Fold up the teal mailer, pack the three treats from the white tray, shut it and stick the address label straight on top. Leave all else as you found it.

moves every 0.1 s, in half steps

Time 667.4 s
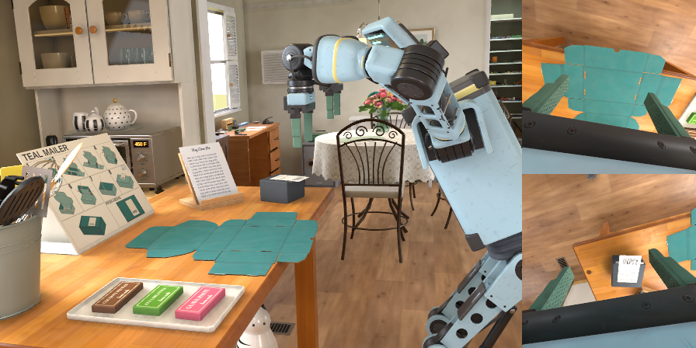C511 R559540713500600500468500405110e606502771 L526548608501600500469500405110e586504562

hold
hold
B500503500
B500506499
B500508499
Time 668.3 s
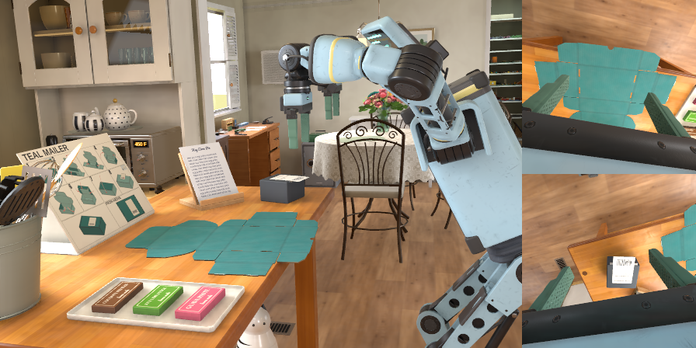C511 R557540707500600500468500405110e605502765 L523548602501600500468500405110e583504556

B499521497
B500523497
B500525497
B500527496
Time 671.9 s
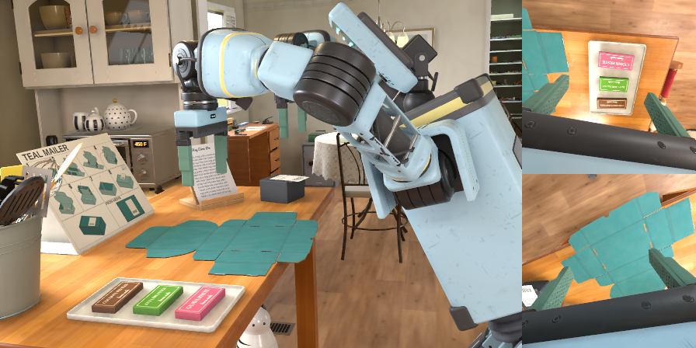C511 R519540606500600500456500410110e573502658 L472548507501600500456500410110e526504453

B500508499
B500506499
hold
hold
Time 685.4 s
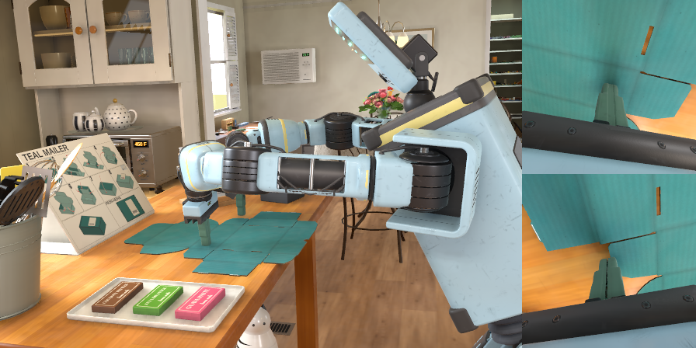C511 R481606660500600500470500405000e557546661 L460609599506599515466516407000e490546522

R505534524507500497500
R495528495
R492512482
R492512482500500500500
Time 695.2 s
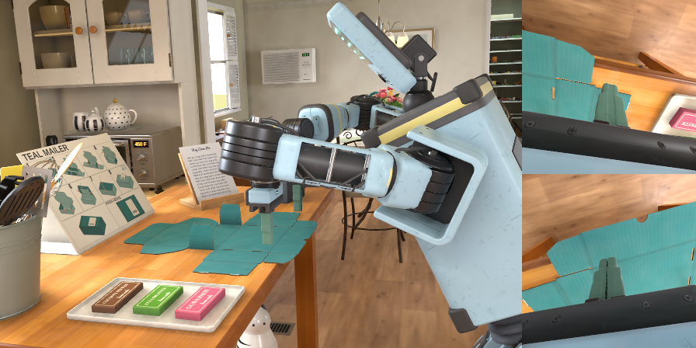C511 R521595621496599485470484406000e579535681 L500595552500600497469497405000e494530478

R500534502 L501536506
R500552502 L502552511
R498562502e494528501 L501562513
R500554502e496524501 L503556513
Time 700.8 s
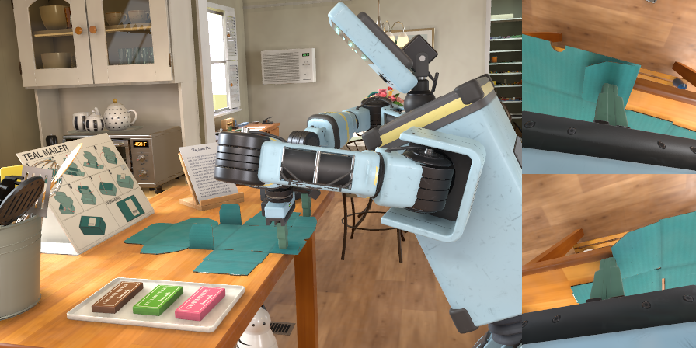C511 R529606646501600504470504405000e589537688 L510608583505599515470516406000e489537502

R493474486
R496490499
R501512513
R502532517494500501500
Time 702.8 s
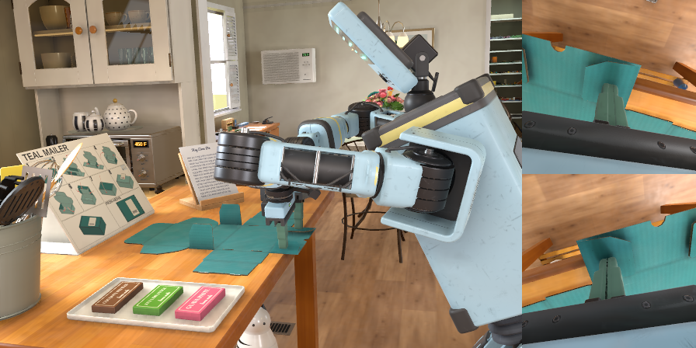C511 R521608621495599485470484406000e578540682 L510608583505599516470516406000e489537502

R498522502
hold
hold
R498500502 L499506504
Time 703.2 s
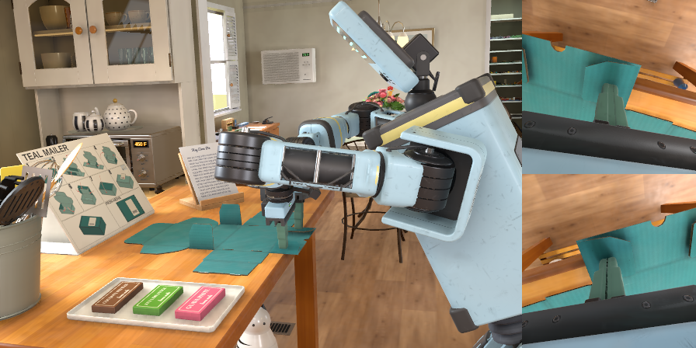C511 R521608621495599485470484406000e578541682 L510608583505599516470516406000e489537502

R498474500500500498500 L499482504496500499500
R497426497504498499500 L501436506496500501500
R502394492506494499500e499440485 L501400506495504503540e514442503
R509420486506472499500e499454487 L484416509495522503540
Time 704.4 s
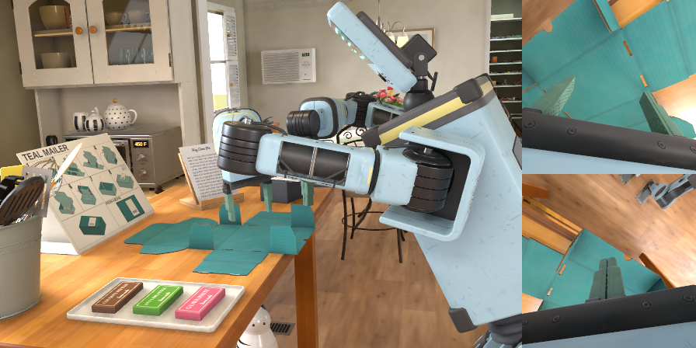C511 R528589612502600493555493417000e574533677 L489591595507600507410509457101e490535515

R517500481502440500500 L455526554507556508500
R518500482502442500500 L458530558508556508500
R518508484504442501500 L458532560508556508500e513522560
R516528485504446501500 L460532561508556508500
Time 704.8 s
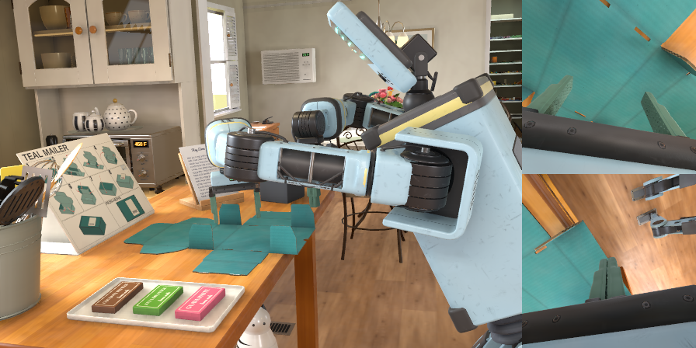C511 R532589609504600496583495444000e571533675 L481596606505599509400506493101e492540527

R513546487502452500500 L460530559508552508500
R508554492500472500500 L469524546507540506500
R503550497 L479516530505528505500
R500532500 L491508514
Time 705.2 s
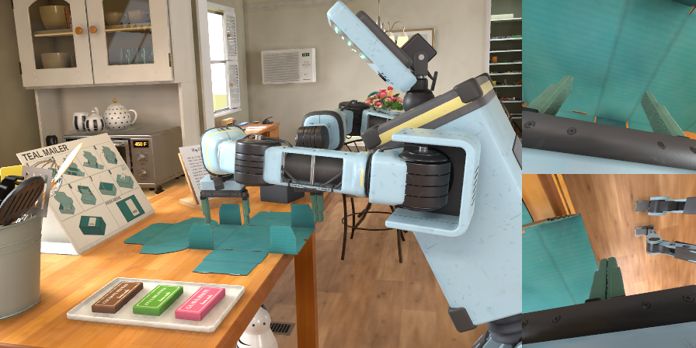C511 R534600607504600499595496470000e569539674 L473602618505599512404501529101e496545538

L497502505
L498500500500500500500
L500500500
hold
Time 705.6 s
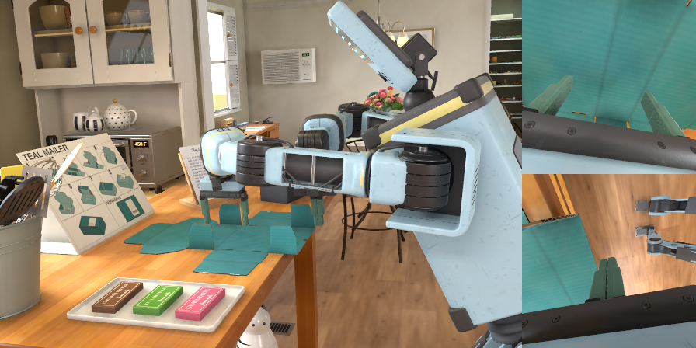C511 R534602607504600499595496469000e569540674 L473602618505599513405501531101e497546539

R500502500 L500502500
R498512500e498496498 L500516500
R496524501e498502500 L498530502
R493532505e496516499 L498538502
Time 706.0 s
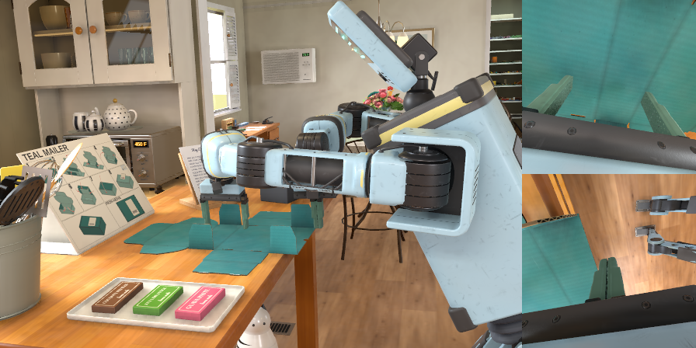C511 R534603607504600499595496469000e568540674 L473604618505599513405500530101e497547539

R491538504 L500538502
R489530504 L500528502
R487520503 L500524500
R485510505 L500530500
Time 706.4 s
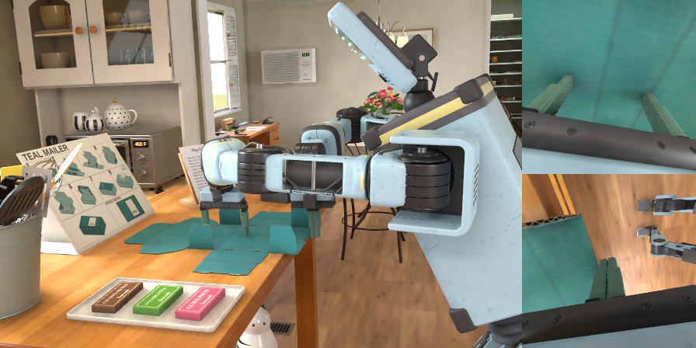C511 R531610607504600499595496469000e568544673 L473609619505599513405501530101e497550540

R484504507 L500536500
R488500506
hold
R491500504502500502500
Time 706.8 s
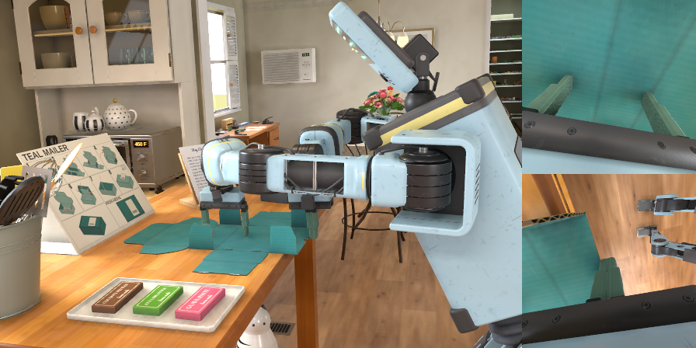C511 R530611608505600499595495470000e567545673 L472609619505599513405501530101e497551540

hold
hold
R491492504
R488482506
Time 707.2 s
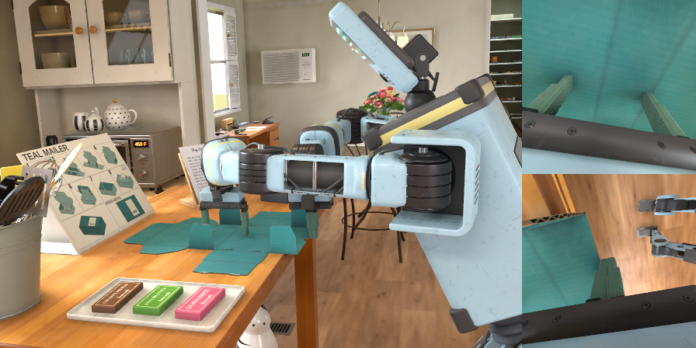C511 R530610608504600499595496470000e567544673 L472609619505599513405501530101e497551540

R487474505
R484470507
R482466508500500502500
R478464507
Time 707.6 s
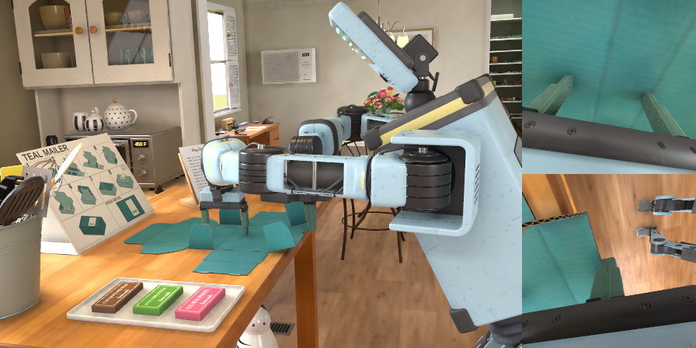C511 R529604608504600499595495470000e567542673 L472609619505599513405501530101e497551540

R474466508
R475468509
R498470502496500507500
R519472496493500513540e528480523
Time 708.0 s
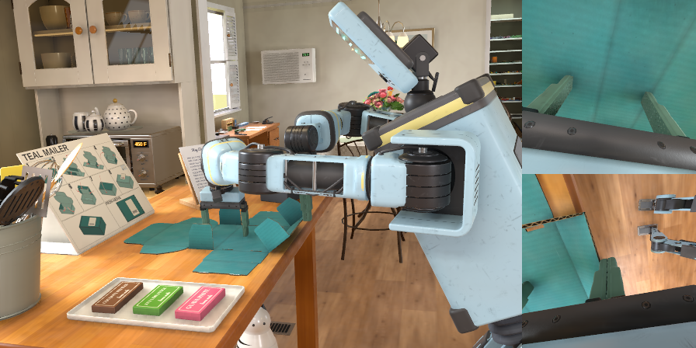C511 R527598609503600498595497470000e568539673 L472609619505599513405501530101e497550540

R515480497494502509540
R495494503498502502540
R480504508500500500540
R474510508500500500540
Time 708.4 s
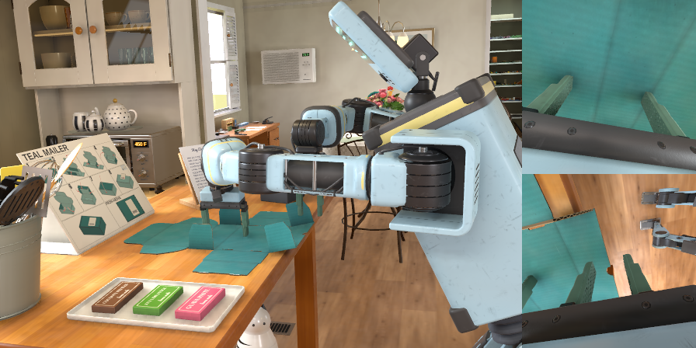C511 R528595609498600496595500470048e571537675 L472609619505599513405501530101e497550540

R474518508
R474524508
R478532507
R480540506
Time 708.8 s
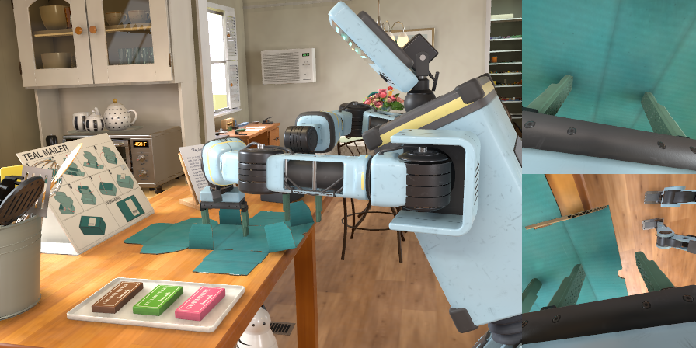C511 R523600610499600496595500469074e569540674 L472609619505599513405501530101e497550540

R484544507
R485542505
R482526506
R478510507
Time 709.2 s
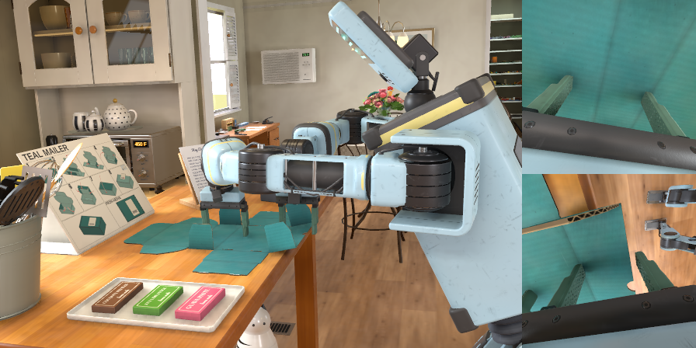C511 R520608611499600496595500469074e568545674 L472609619505599513405501530101e497550540

R480492506e498490498
R485482505e497484495
R482476506e497484495
R478476507
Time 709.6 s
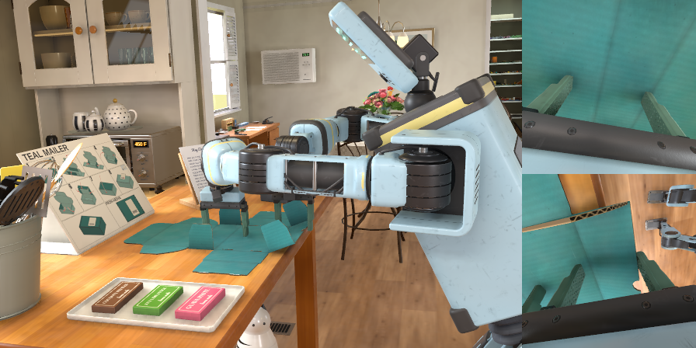C511 R518605612499600495595500470075e567543673 L472609619505599513405501530101e497551540

R471476510
R467478511500500502460
R469486511500500502460
R471496510500500502460
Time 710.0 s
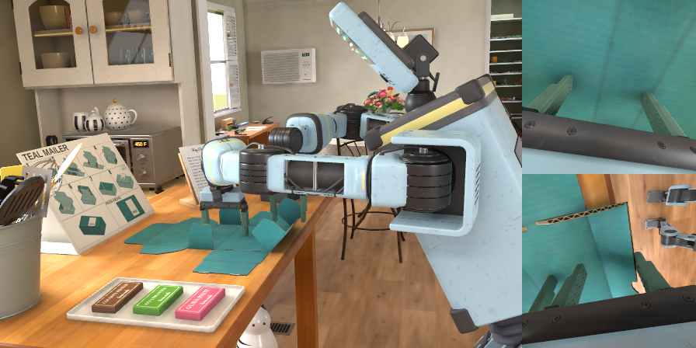C511 R514600613499600495595499470061e566541671 L472609619505599513405501530101e497551540

R477510509500502502460
R486522507502502500460
R491526504502500500463
R493524503
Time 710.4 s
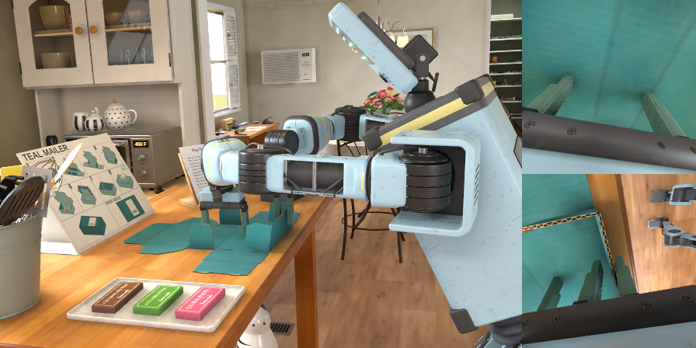C511 R511602614499600496595500470013e565543671 L472609619505599513405501530101e497551540

R495516503
hold
hold
R500516502 L500518500
R500522502 L497500495e496492489
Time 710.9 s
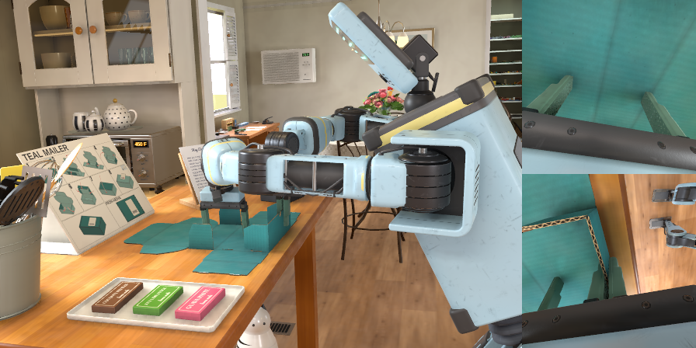C511 R511603614498600496595501470003e565543671 L472609619505599513405501530101e497551540

L482484469496500499500e489482477
L466470443492500500500e485474466
L456474431490500500500
L459486427488500499500
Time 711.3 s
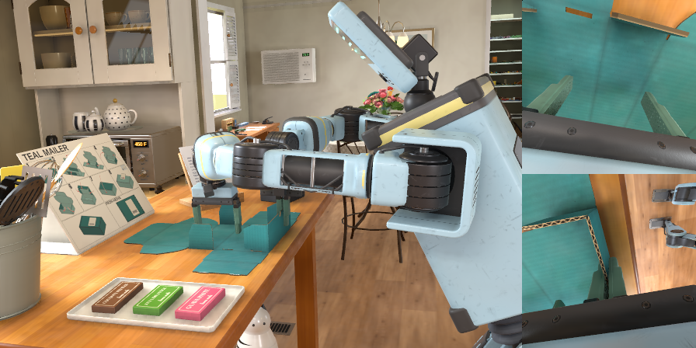C511 R511603614498600496595501470003e565543671 L467604608505600508405502530101e494546533

L467498429488500499500
L474498435492500500500
L480502442492500500500
L483502449491500502484e492488463
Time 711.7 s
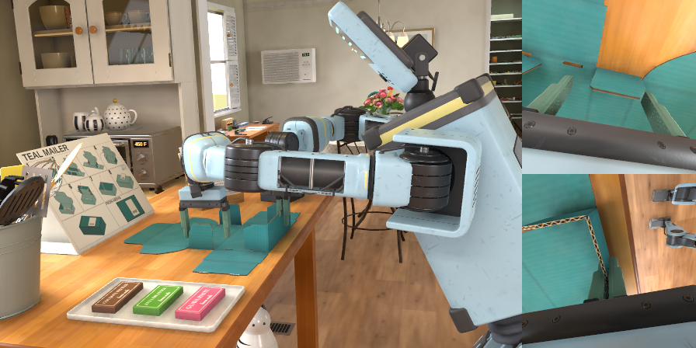C511 R511603614498600496595501470003e565543671 L461604594504600501405504530101e491546524

L490504469
L500500490
L507490497499500496500
L513480499498500491500
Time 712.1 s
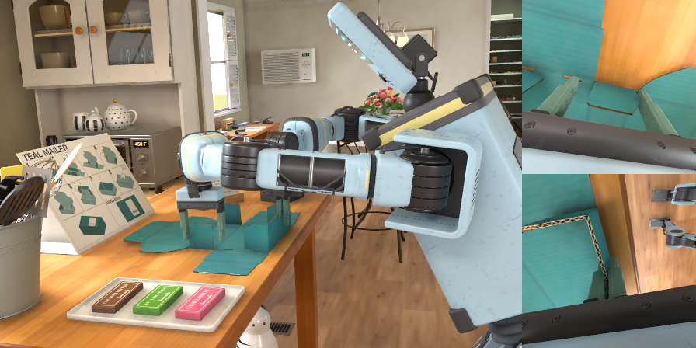C511 R511603614498600496595501470003e565543671 L460602590504600499405504530086e490544520

L519474498496500491500
L523472497496502491500
L530472494496502489500
L535474491497500487500
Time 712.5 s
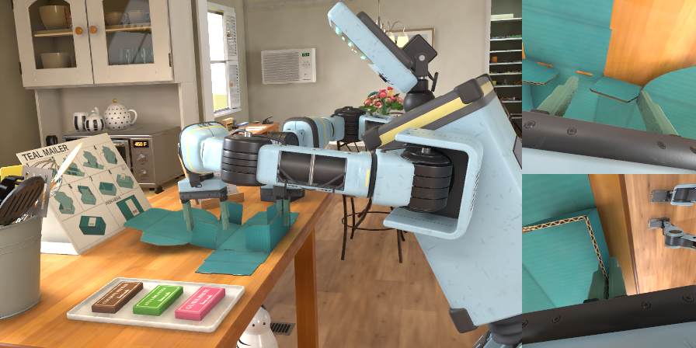C511 R511603614498600495596500471003e565543671 L464596588508600497405509530086e490541520

L543478489497500487500
L543482489496500489500
L530494492
hold
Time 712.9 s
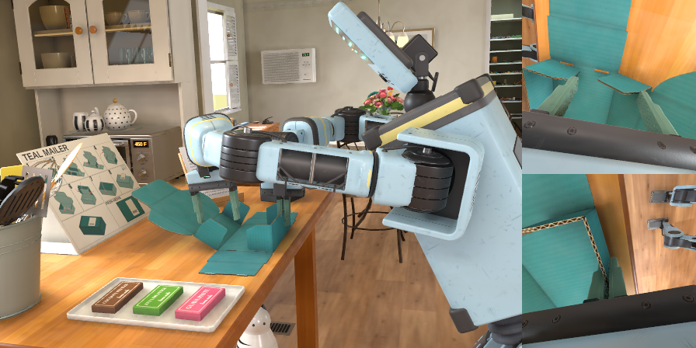C511 R511603614499600495596500472003e565543671 L471590586513599496405513530086e490539516

hold
hold
L531508490499496494500e498494481
L554506479499492494500
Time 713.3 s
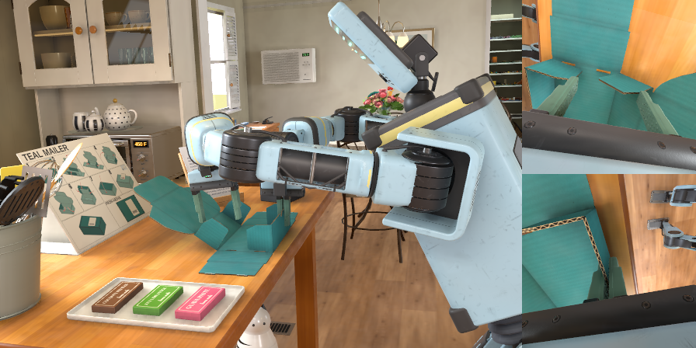C511 R511603614499600495596500472003e565543671 L473590586513599496405513529086e490537515

L561512477499492496500
L553520483498496498500
L541524491498500498500
L532526495500500500500
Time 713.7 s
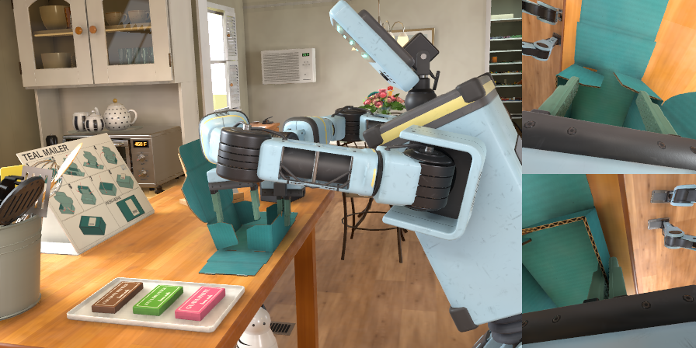C511 R511603614498600495596500472003e565543671 L484590582510599497404510526084e489536507

L519528498502500509500
L510532500504500517500
L502534500504500511500
L498536502
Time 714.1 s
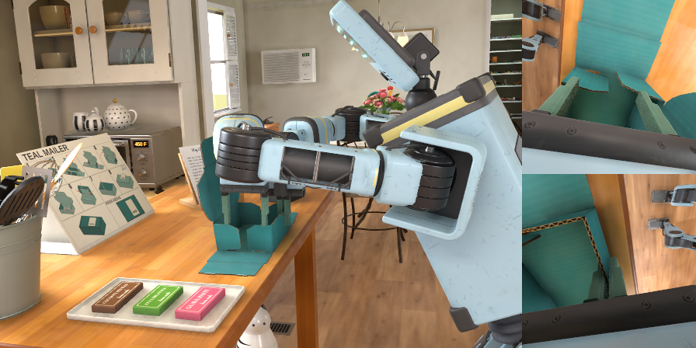C511 R511603614498600495596500472003e565543671 L487592581498600501403498525084e489536504

L496534501
hold
L496534501497500497500
hold
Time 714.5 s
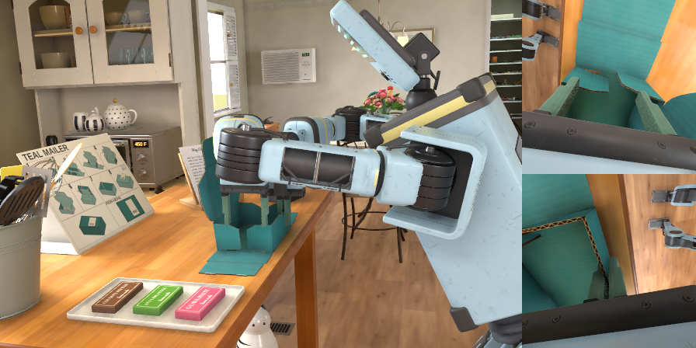C511 R511603614498600495596500472003e565543671 L487592581499600501403499525083e489536504

R495520503500504498537 L496534501498500498495
R497514503500498498500 L498534502
R502502502500494500540
R502468502500494502534 L498532502
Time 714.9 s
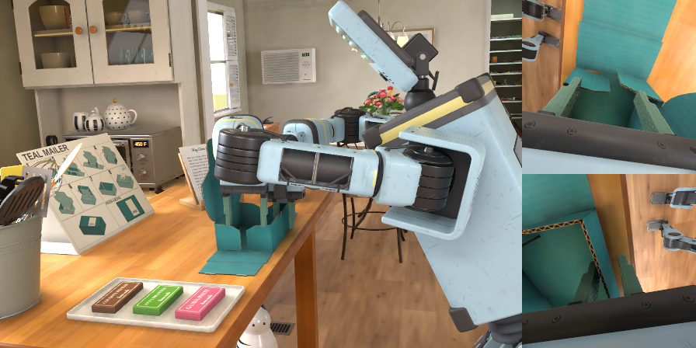C511 R512604614499600495597500474036e566543671 L488593581500600500403500526078e489536504

R499448504500500500464
R495428511500510498500
R493416523500520498500e515452505 L498532502498500500500
R492442543500538498500e522462513 Le499504504
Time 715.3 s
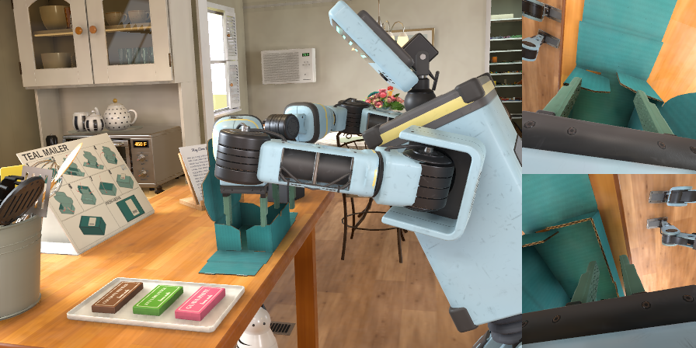C511 R512591616499600495595500470031e568536672 L488593581500600500403500526077e489537504

R490476561500554498500e524484520
R487494569500560498500e526494522
R489500569501562496500e524498520
R489500569501562496500e521498517
